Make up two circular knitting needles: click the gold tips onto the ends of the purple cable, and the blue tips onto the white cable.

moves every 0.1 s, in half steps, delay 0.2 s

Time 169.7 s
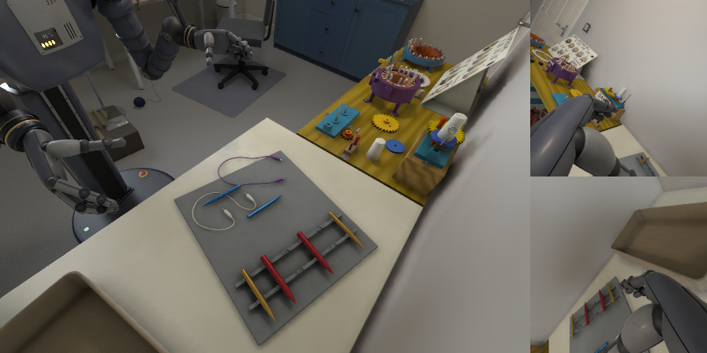C550 R443590323594530519509533406096t515488623i521606624m504606625r487607622l472604602e340624326 L484585429544518412410515458096t515512623i521394624m504394625r487393622l472396602e398636501

hold
Lm500502500
Li498500500m500519499r500511501l500502501
Li496500500m500544485r500542494l502524507
Li495500500m502555462r502564467l506554496
Lm502542456r503552448l507562468
Li498500500m502518468r502525456l504538454
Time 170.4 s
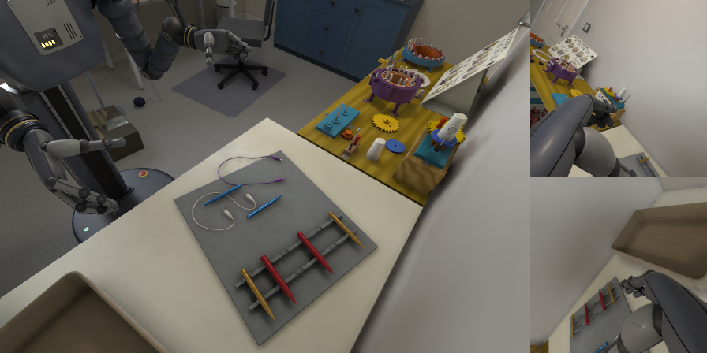C550 R443590323594530519509533406096t515488623i521606624m504606625r487607622l472604602e340624326 L484585429544518412410515458087t515512623i518395624m504427618r487422620l473410608e398636501

Ll502512462
Lm500501494r500500495l500500484
Lm500500496r500499495l501500494
Rm500498500 Lr500500498l500500498
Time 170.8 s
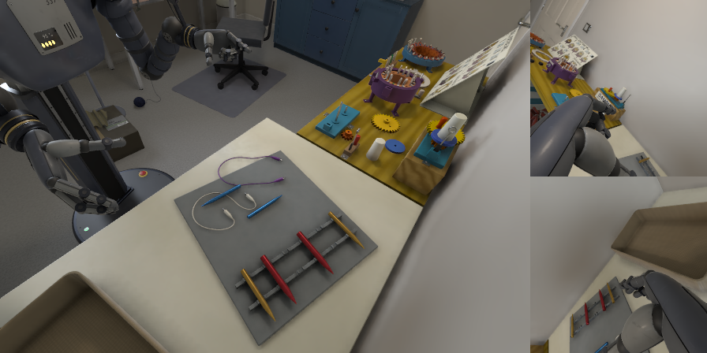C550 R443590323594530519509533406096t515488623i521606624m504606625r487607622l472604602e340624326 L484585429544518412410515458072t515512623i516395624m506456578r490461571l478461563e398636501

Ri498500500m500481499r500489501l500498501 Lm500500498r500500498
Ri496500500m500456485r500458494l502476507 Lr500499499
Ri495500500m502444462r502436467l506446496 Lr500499499
Rm502458456r503448447l507439468 Lr500499499
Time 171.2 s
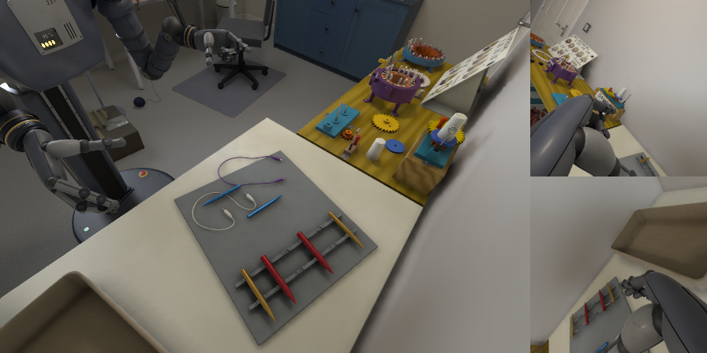C550 R443590323594530519509533406096t515488623i520606624m504595625r487600622l472603603e340624326 L484585429544518412410515458072t515512623i516395624m506456575r490461568l478461560e398636501

Ri498500500m502482468r502476456l504462454 Lr500500499
Rl502488463
Rm500499494l500500483
Rt500501500i500499500m500500496r500501495l501500494 Lt500499500i500501500
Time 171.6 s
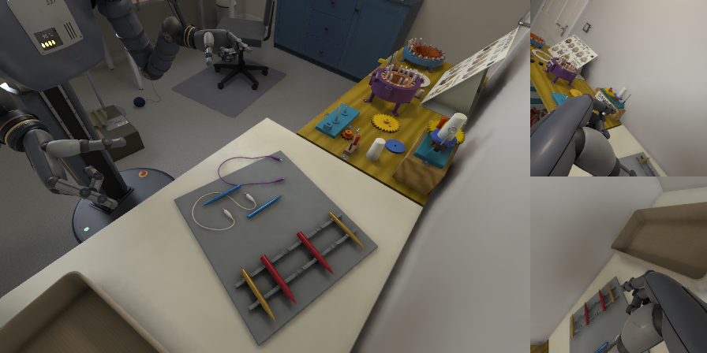C550 R443590323594530519509533406071t515488623i516604624m506544580r490539572l478538570e340624326 L484585429544518412410515458072t515512623i516395624m506456574r490460567l478461560e398636501

R500498500t500509501i500491501 L500498500t500491501i500509501
R500496500t500513501i500488501m500500498 L500496500t500489501i500512501
Rt500514499i499485495 Lt500486500i499516496
Rt500512493i500486489 Lt500488494i500514489
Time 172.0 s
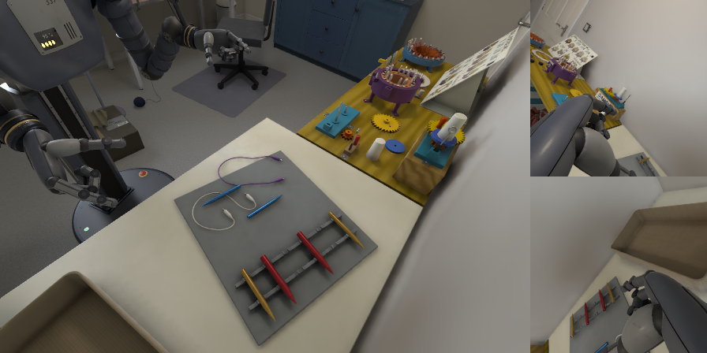C550 R443590323594530519509533406063t515493624i516599625m506544575r490540567l479539560e340624326 L484584429544518412410515458064t515507624i516401625m506456574r490460566l478461560e398636501

Rt500513486i501486483 Lt500487487i501514483
Rt500511485i501489488 Lt500488484i501511487
Rt501512489i501490494 Lt501490487i501510493
Rt502512494i501490498 Lt501487493i501510498
